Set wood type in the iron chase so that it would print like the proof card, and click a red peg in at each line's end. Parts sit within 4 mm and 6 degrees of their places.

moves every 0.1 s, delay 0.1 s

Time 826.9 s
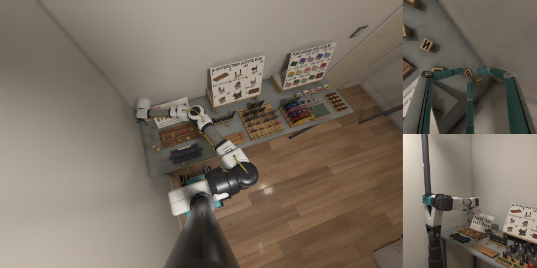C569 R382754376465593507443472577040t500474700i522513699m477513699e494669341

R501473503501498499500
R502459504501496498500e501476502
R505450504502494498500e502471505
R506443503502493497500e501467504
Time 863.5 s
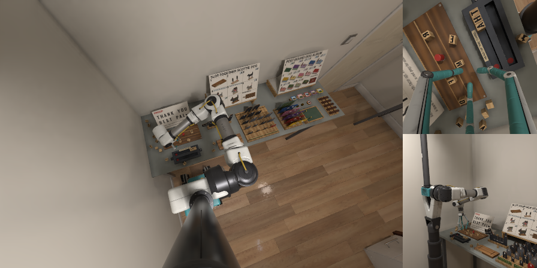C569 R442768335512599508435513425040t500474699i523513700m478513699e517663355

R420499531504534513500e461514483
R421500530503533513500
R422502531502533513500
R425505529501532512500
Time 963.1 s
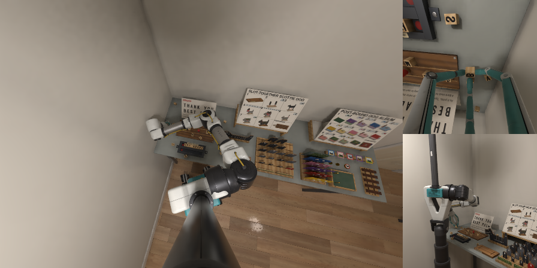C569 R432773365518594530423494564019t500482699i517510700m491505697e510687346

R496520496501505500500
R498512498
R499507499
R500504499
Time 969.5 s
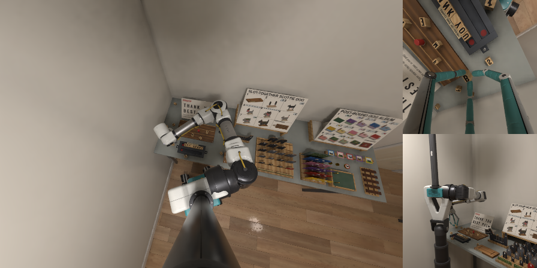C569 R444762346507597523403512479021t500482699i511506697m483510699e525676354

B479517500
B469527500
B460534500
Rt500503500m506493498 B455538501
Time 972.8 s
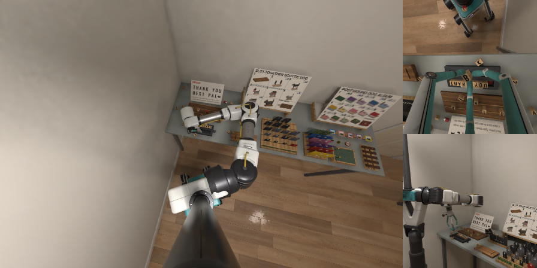C569 R493758359519598503435510575021t500481700i511506697m484509699e571676351

R547537512501530495500m503494498e529509485
R530538506501518496500
R515527502501509498500
hold
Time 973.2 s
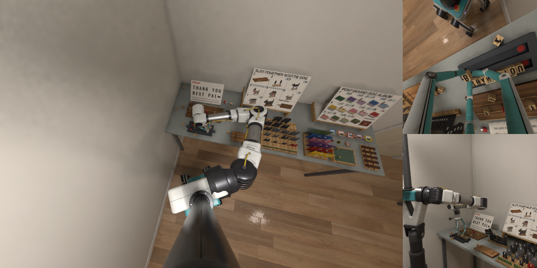C569 R511769363523597495468512594021t500481700i511506697m483509699e581679346

hold
hold
hold
hold
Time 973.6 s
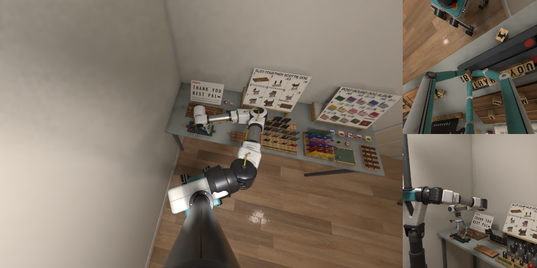C569 R513773364524597495471512595021t500481700i511506697m483509699e581680346

hold
R499499498
R498499498
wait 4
R499499500500499500500
R498500500500497500500
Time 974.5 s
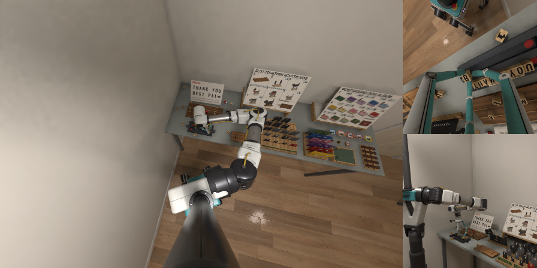C569 R512773363524597495471512595021t500481700i511506697m483509699e581680346

R498504500
R499507499
R499509499
R499509499
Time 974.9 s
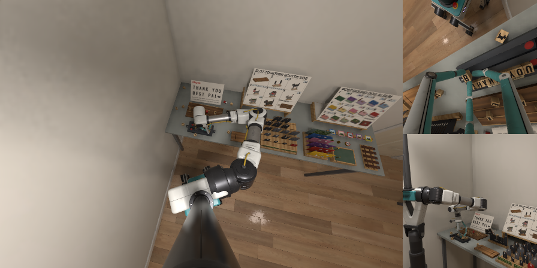C569 R512774364524597495469512594021t500481700i511506697m483509699e581681346

R499509499
R500508499
R501507498
R502506498
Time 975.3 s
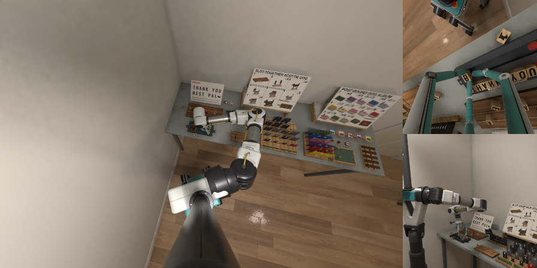C569 R512777364524597495469512594021t500481700i511506697m483509699e580683346

R503505498
R503503498
hold
hold
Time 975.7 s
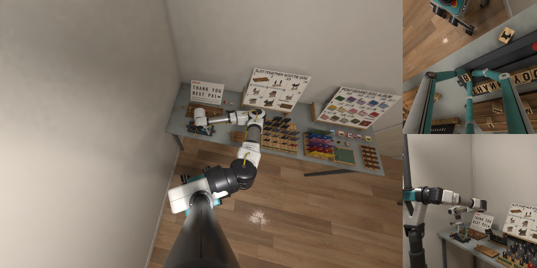C569 R513780364524597495469512594021t500481700i511506697m483509699e581683345

hold
R499498499t500504499m503496499
Rt500501500m501499500
R498497499t500499500m499500500
R498495499t500498500i501501500m499500500
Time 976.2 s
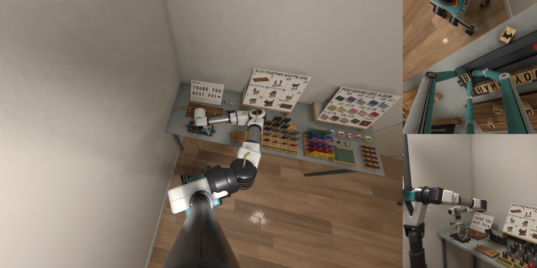C569 R513780364524597496469512594022t500481700i511506697m483510699e581683345

R497486500t500498500i502501500m498501500
R497476502t500498500i503502500m498501500
R498468512502501502500t500495500i508504501m495503500
R502466524503503503500i509505501m497502500
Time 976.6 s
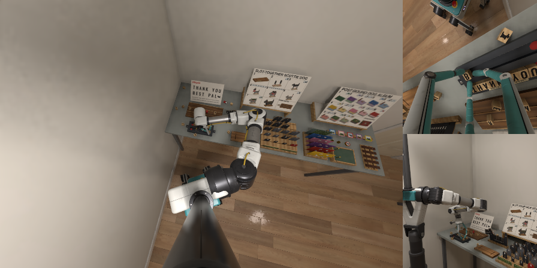C569 R513776364524597496469512594026t500478700i512508697m481511700e581682345

R506473543506505505500e513482499
R509482558507506507500i504502501e513485498
R510492568509507509500i502501501e511491497
R511500569509507509500e508497497
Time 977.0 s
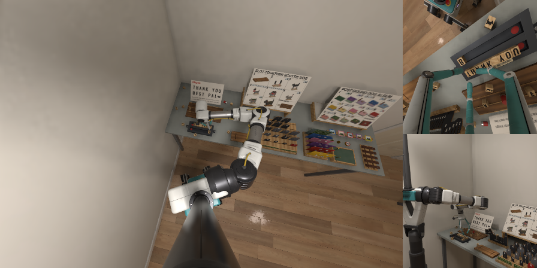C569 R514768376519598500472506596038t500474700i521512698m478512700e584677346

R509508556508506508500e503502498
R506513540506504505500i501500500
R503512521504502503500
hold
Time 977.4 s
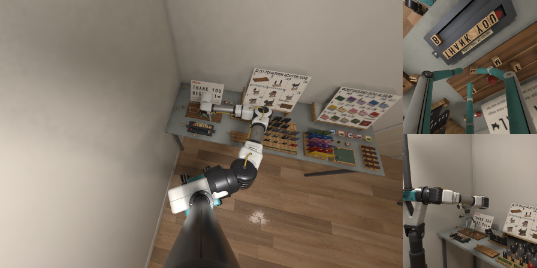C569 R516770396510599506479496598039t500474700i522513699m478513700e585676345

hold
hold
hold
R500506499
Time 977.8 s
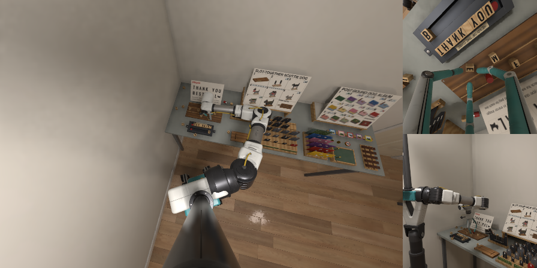C569 R516772398509599508480494598039t500474700i523513699m478513700e585677345

R500512500m499501500
R501516500
R500516501t500503500i498499500m503499500
R500512500t500509500i493496500m508495500
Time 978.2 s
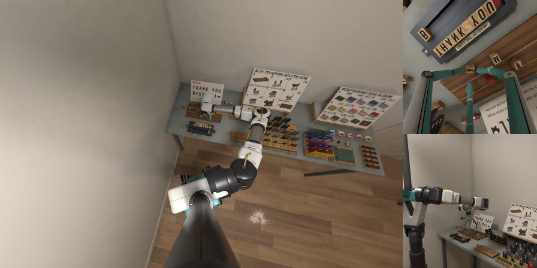C569 R517775398509599508480494598040t500474700i523513699m477513700e584679344

R500509499t500511500i490495500m510494500
Rt500504499i496498499m504497499
Rt500505498i493496498m506497498
Ri495494498m504498498
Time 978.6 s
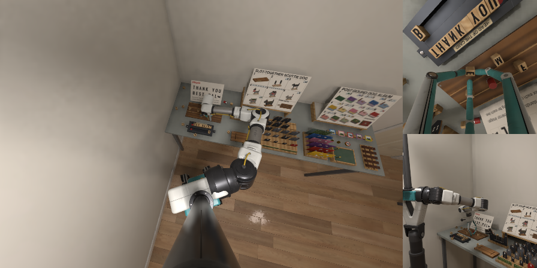C569 R517778399509599508480494598024t500482700i517511700m486508699e584681344

Rt500507498i493493498m506497498
Rt500507499
R500499499
Ri494492498
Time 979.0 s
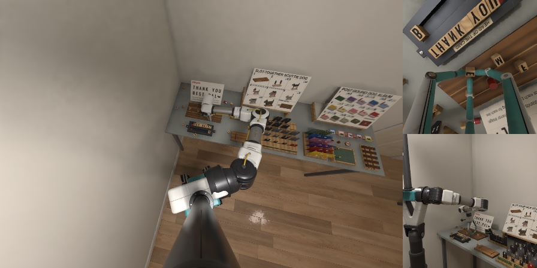C569 R517779399509599508480494598019t500483699i516511699m491505697e584681344

hold
hold
R499486499500498500500
R499474499499493500500
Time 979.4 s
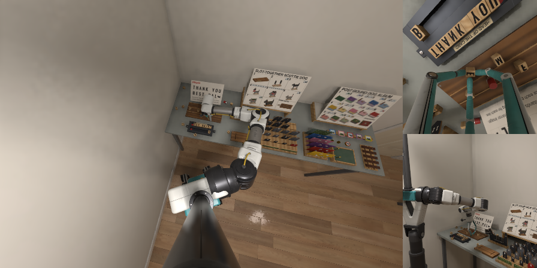C569 R517779399509599508480494598018t500483699i516511699m492505697e584681344

R498462498498480500500
R498459494497466500500
R497463489496455501500e515477498
R496471484496450501500i494491497
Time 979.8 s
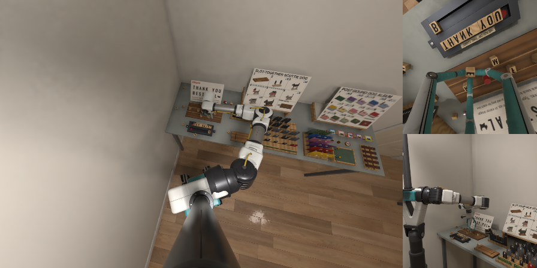C569 R516768398507599508457496590018t500483699i516511700m492505697e586676344

R494480474496448501500
R493487466497447501500
R491492457497447501500
R490495452498447502500e518494489
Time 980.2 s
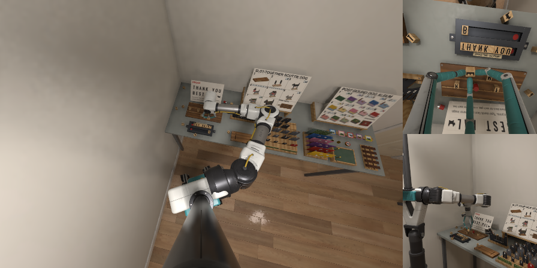C569 R514762390501600507415498552018t500483700i516511699m492505697e592671342

R489498450499447502500i495491497e516494490
R489500450500446502500
R490503455501446503500
R492506460501447503500
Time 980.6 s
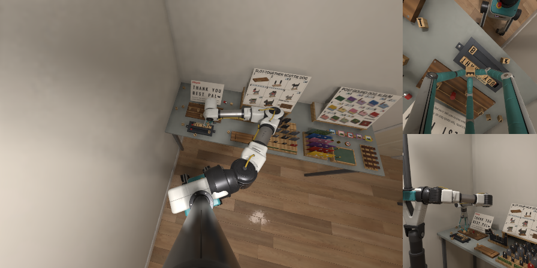C569 R511761377497600505400496503018t500483700i516511699m492505697e597669339

R493512470502448503500
R495519479502451503500
R496525487502459502500
R497527493502469502500
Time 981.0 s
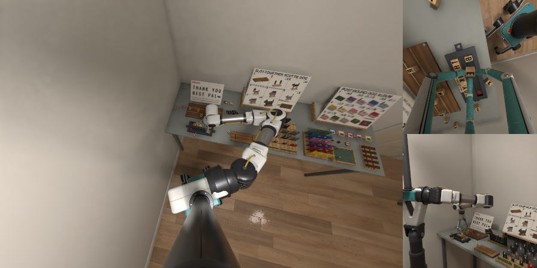C569 R508766366490599503419494442018t500483700i517510699m492505697e600670337

R498521497e500504499
R499511498501491501500
hold
hold
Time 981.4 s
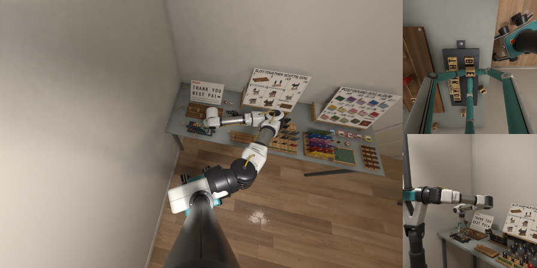C569 R508772365488599502433494426018t500483700i517510699m492505697e599672337

R499499499
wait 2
R500503500501501500500
R500507500501502500500
R500509500
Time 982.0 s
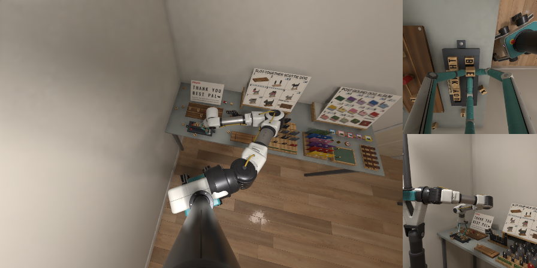C569 R508773365488599502433494426018t500483700i517510699m492505697e599672337

R500509500
R500508499
R500508499
R501508498
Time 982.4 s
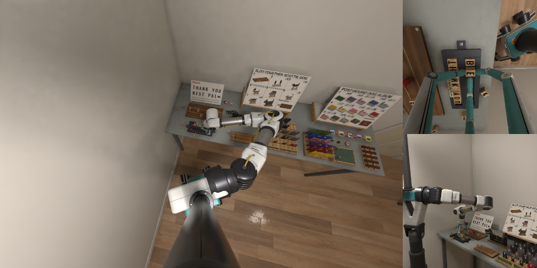C569 R508776365488599503432494427018t500483700i517510699m492505697e599674337

R502507498
R503505498
R504502498
hold
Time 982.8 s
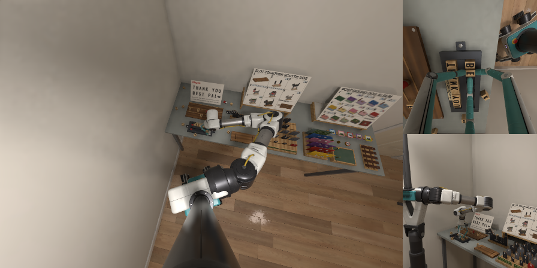C569 R509779365488599503432494427018t500483700i517510699m492505697e599675336

hold
hold
R500499499
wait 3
R499498499t500504498i495493498
